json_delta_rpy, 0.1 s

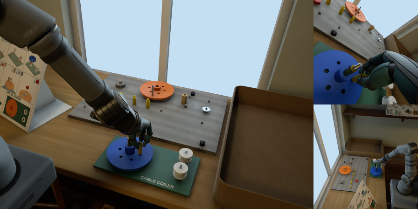R 329 -276 73, 0 -1 -100, 94 -34 1, 7, tips 13 29 104, 20 49 105, 5 49 105. Base. Camera -211 -500 613, 78 26 -56, 34 -94 4

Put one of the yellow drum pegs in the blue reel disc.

{"arm": {"position": {"x": 0.4, "y": 0.1, "z": -1.1}, "grip": 0.00}}
